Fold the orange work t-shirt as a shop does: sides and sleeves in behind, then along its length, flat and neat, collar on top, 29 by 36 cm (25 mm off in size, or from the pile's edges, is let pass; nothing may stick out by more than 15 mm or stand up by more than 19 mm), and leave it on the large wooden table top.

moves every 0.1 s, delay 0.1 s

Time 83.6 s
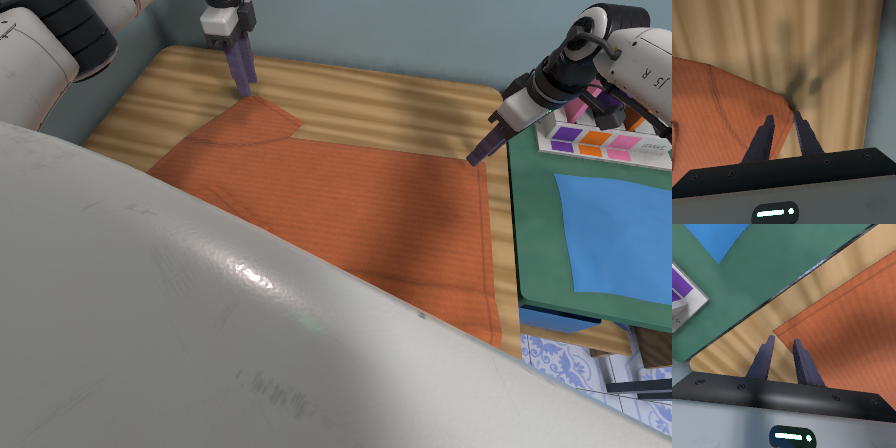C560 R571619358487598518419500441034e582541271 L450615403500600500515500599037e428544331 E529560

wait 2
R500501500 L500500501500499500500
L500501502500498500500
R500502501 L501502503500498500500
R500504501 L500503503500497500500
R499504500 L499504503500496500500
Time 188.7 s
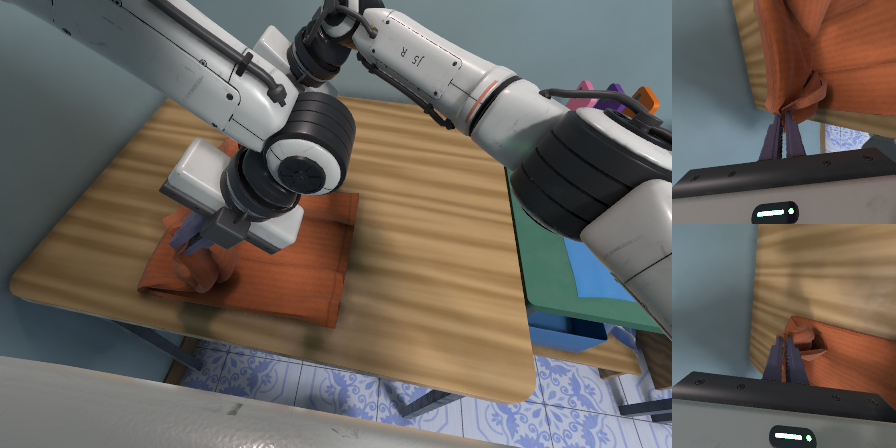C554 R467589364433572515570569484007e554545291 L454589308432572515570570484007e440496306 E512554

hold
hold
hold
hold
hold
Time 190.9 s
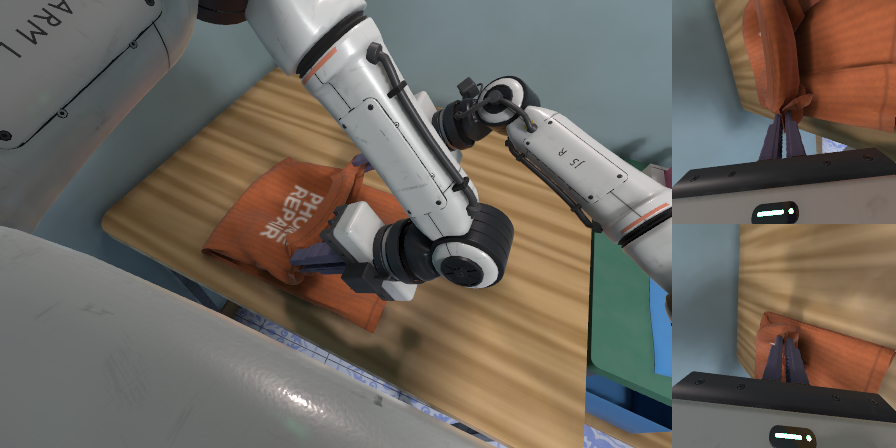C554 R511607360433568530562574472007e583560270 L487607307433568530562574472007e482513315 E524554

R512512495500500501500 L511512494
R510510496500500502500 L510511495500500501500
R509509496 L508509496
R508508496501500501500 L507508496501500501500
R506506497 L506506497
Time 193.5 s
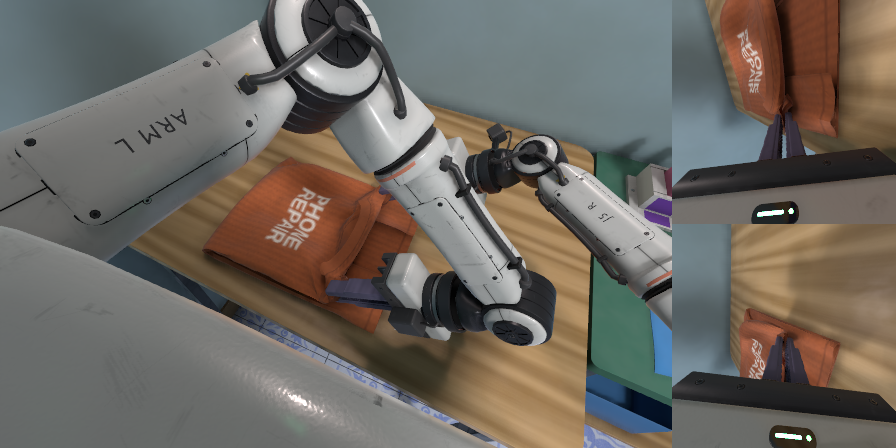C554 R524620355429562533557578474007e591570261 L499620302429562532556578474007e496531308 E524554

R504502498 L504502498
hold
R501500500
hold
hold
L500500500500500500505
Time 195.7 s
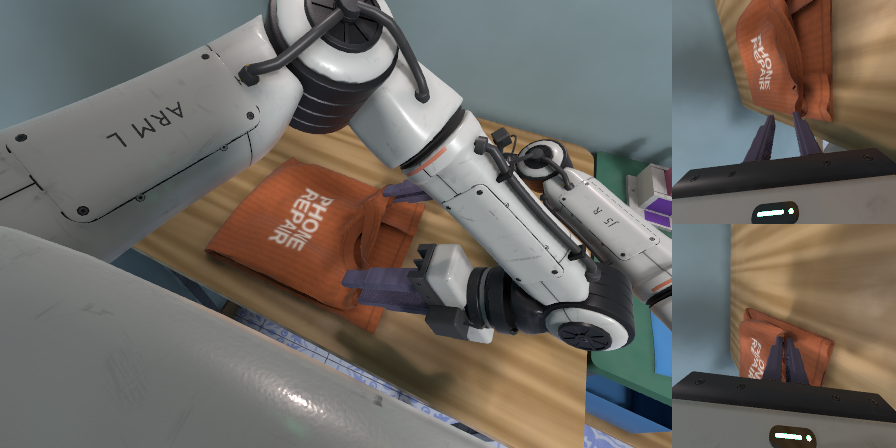C554 R525621354428561532556579474007e592571260 L507607298428562533556579474034e498528306 E524554

L503488499
L501493499
hold
L500500500
hold
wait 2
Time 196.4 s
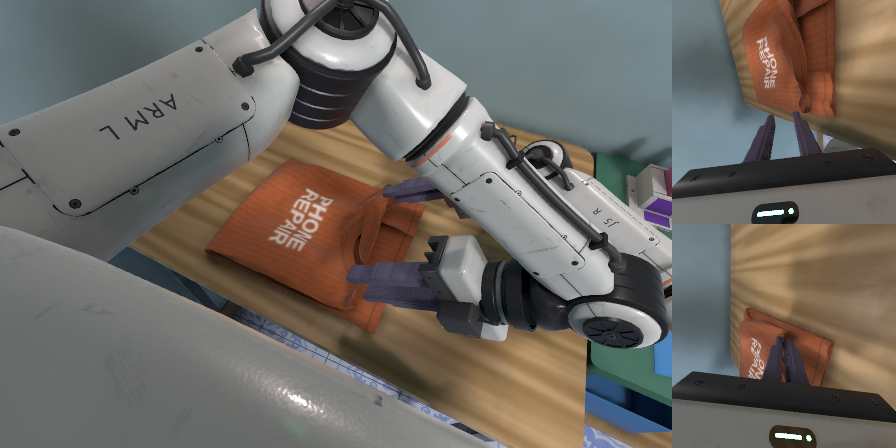C554 R525621354428561532556579474007e592571260 L509603297428561533556579474034e498527306 E524554

L500500501500500500497
L498498504500500498500e496493503
L496496507499500497500e492484505
L495494510498500495500e488478507
L494492513497500494496e485475508
L493492516496500494500e479478512
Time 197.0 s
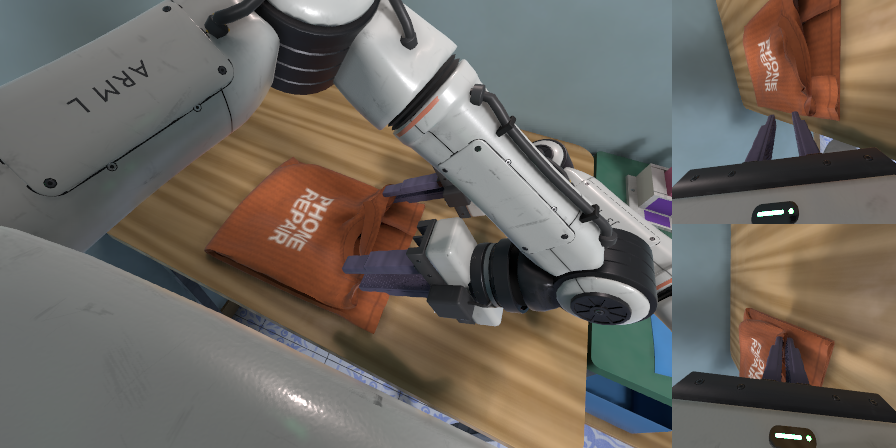C554 R525621354428561532556579474007e592571260 L506600302433567531561574472027e493518309 E524554

L491492518496500493500e475481514
L490492520496499492500e471475512
L489492522496499491496e468474511
L488495524496500490500
L487498527496500490500
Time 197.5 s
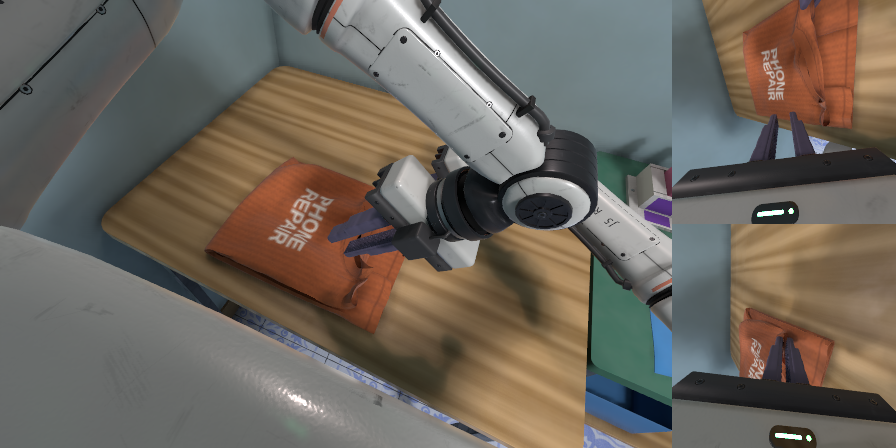C554 R525621354428561533556579474007e592571260 L501596313445579526572561467023e475507316 E524554

L486500529495500490500
L485501530495500490496
L483501532495500490500
L483501533495500490497
L483502533496500490500
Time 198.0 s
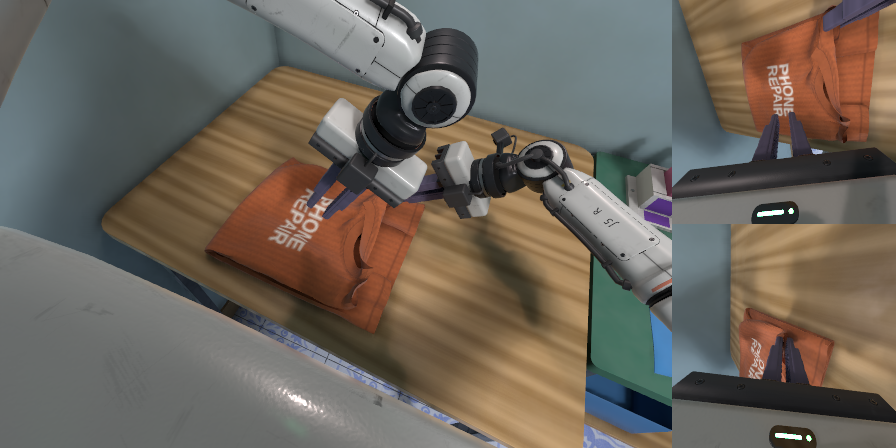C554 R525621354428561533556579474007e592571260 L493597328460590518582544463016e454506322 E524554

L483501533496500490500e456503501
L484501533495500490500
L486501532495500490500
L487502531496500490500
L488503530497500491497
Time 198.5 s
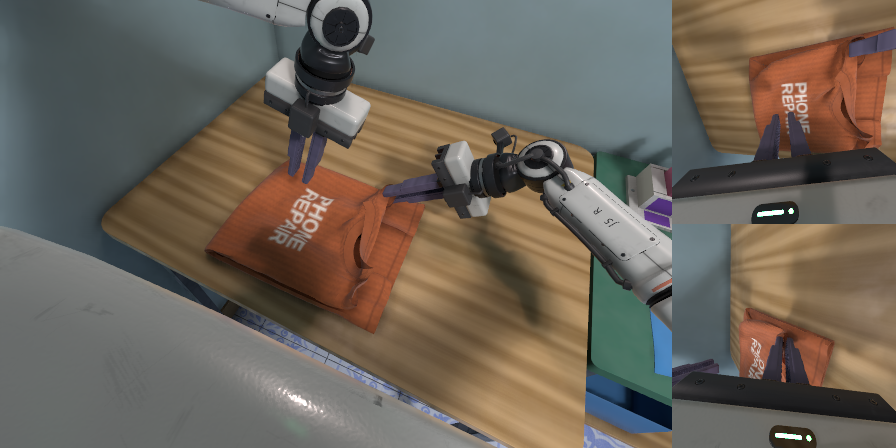C554 R525621354428561533556579474007e592571260 L484597346479597509588523460016e430509323 E524554

L490506529497500492500
L491509527497500493500
L492512525497500494500
L492513523498500495500
L494512520499500495500
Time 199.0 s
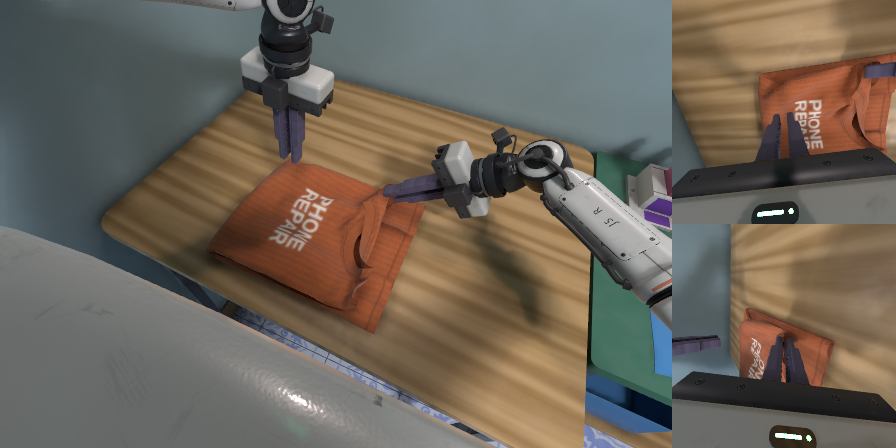C554 R525621354428561533556579474007e592571260 L478602361493600503591508458013e420516322 E524554

L496511517499500495500e498507501
L497509514499500496500e500505501
L497507511499500497500
L498504506
hold
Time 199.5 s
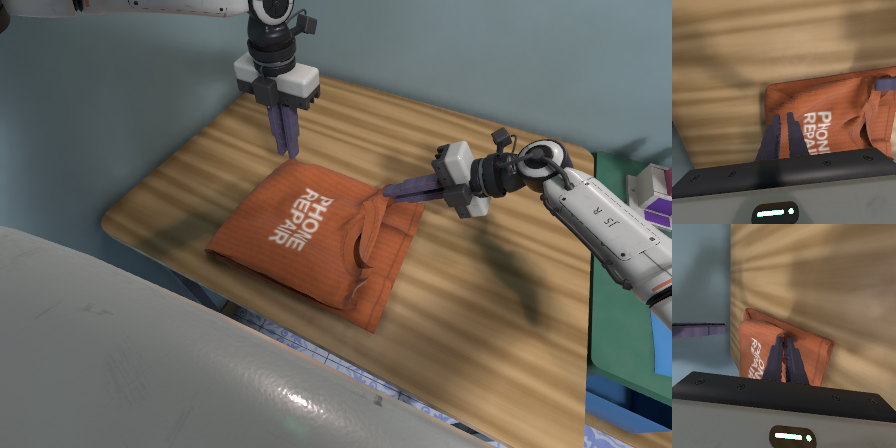C554 R525621354428561532556579474007e592571260 L476607369500600500591500458013e419520323 E524554

hold
hold
hold
L500501500500500500506
L500503500
L500505500
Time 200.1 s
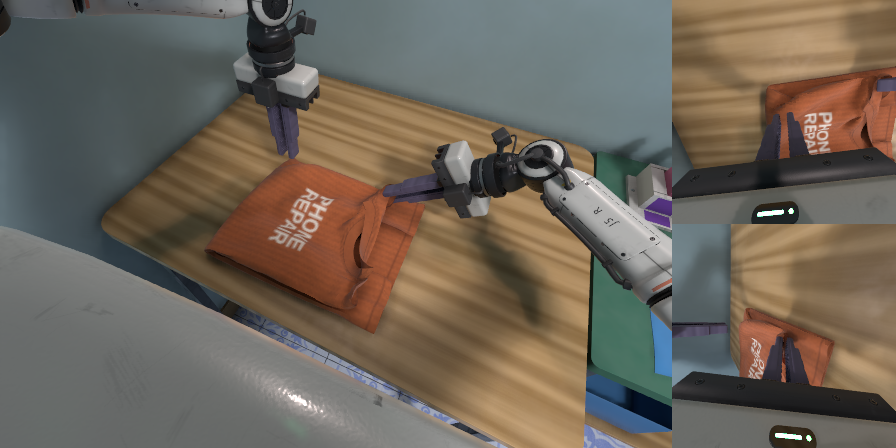C554 R525621354428561533556579474007e592571260 L476607369500600500591500458013e419521323 E524554

L500506500
L500506500
L500506500
L500506499500500500506
L500506499
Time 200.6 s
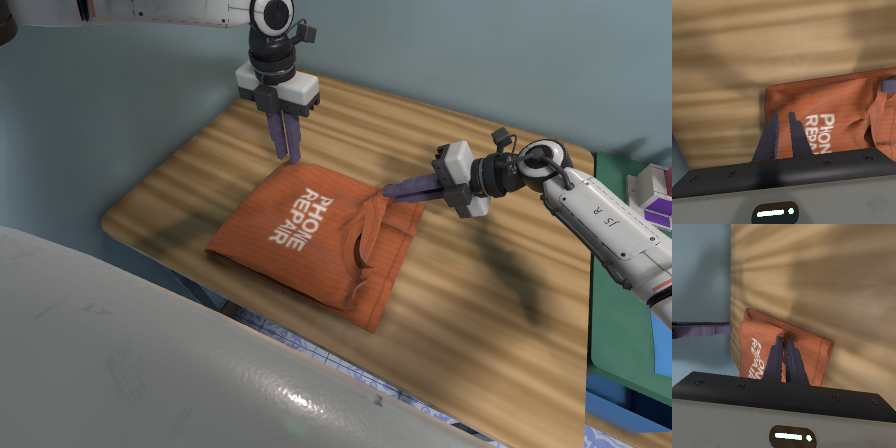C554 R525621354428561532556579474007e592571260 L476611369500600500591500458025e420522323 E524554

L500505500
L500505500
L500506500
L500506500
L500505500
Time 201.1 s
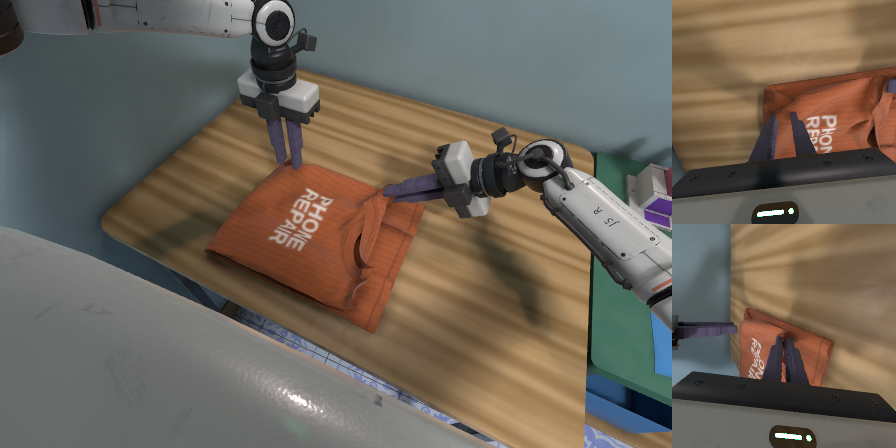C554 R525621354428561532556579474007e592571260 L476614369500600500591500458025e420524324 E524554

L500505500
L500506500
L500506500
L500506500
L500505500
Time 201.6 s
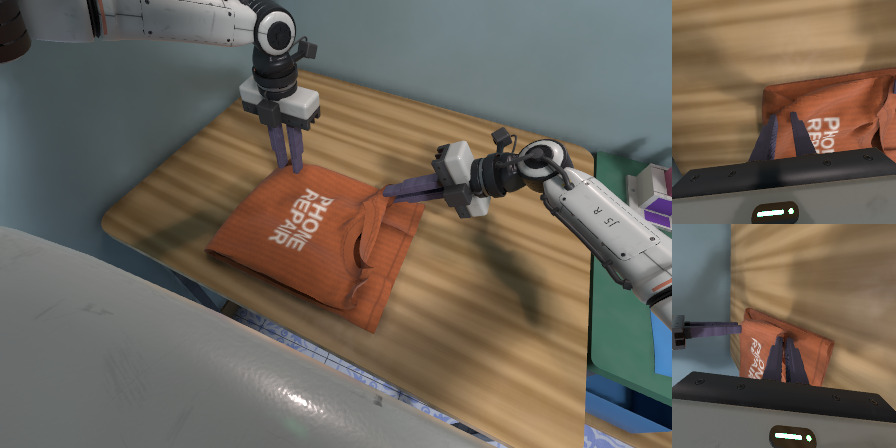C554 R525621354428561532556579474007e592571260 L476617369500600500591500458025e420525324 E524554

L500505500
L500506500
L500506500
L500506500
L500505500
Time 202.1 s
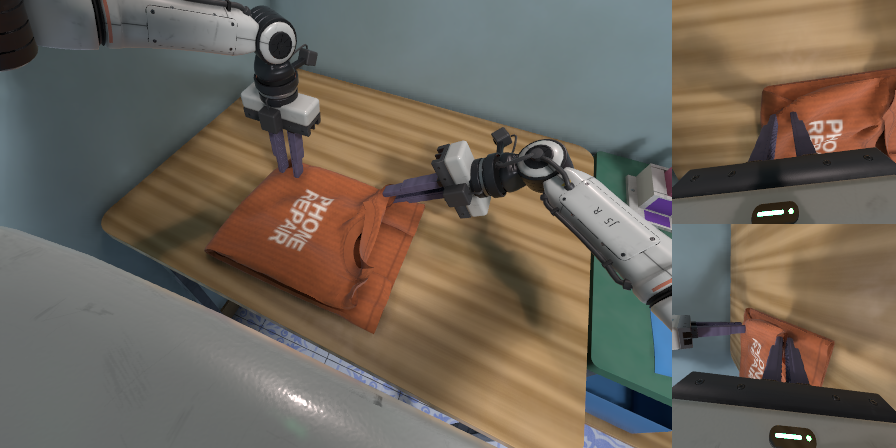C554 R525621354428561532556579474007e592571260 L476620369500600500591500458025e421527324 E524554

L500505500
L500506500
L500506500e505499502
L500506500e505499502
L501505500e502503501
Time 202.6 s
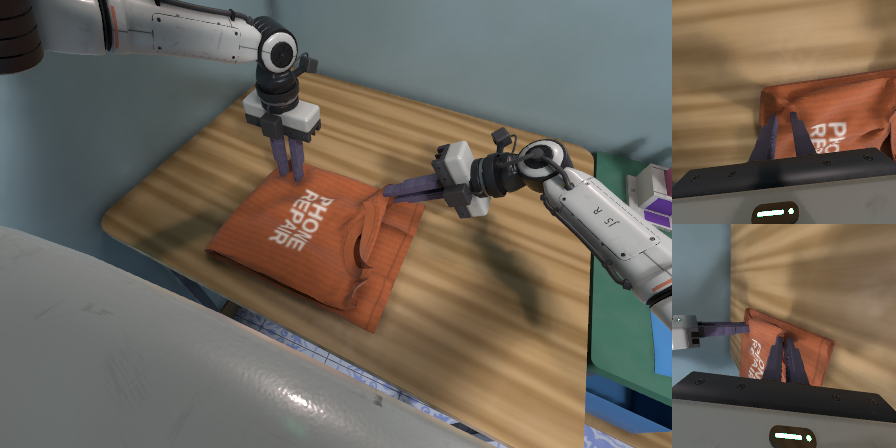C554 R525621354428561533556579474007e592571260 L476624369500600500591500458025e422528325 E524554

L500506500e501505501
L500506500e500503500
L500505500e502502501
L500505500
L500505500
